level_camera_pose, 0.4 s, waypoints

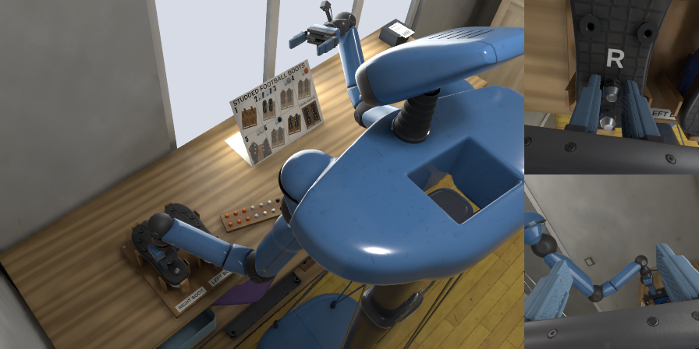R 172 943 1242, -64 -13 -76, -76 24 60, 94. L -251 1456 764, 0 100 0, 79 0 62, 26. Base. Camera 2388, 3 79 61, 100 -4 0
R543736560436487424424524560094 L437864441500600500579500562026 B500500500

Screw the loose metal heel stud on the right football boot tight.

L437864441500600500579500562012
